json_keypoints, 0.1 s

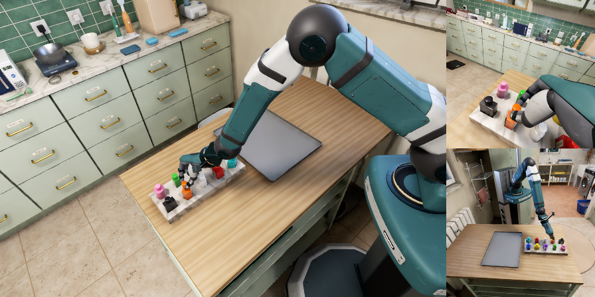R 648 -178 863, 33 31 -89, 67 -74 0, 6, tips 15 33 124, 15 62 125, 7 45 63. Base. Camera 438 335 1550, 9 -69 -72, -100 -4 -9
{"arm": {"points": [608.0, -214.6, 970.0, 639.0, -168.5, 862.9, 656.3, -187.4, 862.8], "thumb": [15.5, 32.8, 124.0], "index": [15.3, 61.9, 125.3], "middle": [6.8, 45.1, 63.1]}, "base": [0.0, 0.0, 0.000]}

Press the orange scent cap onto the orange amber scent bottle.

{"arm": {"points": [608.1, -214.3, 969.1, 641.3, -170.1, 862.1, 654.8, -184.9, 862.1], "thumb": [16.3, 43.9, 120.6], "index": [16.9, 50.2, 121.5]}, "base": [0.1, 0.0, 0.000]}
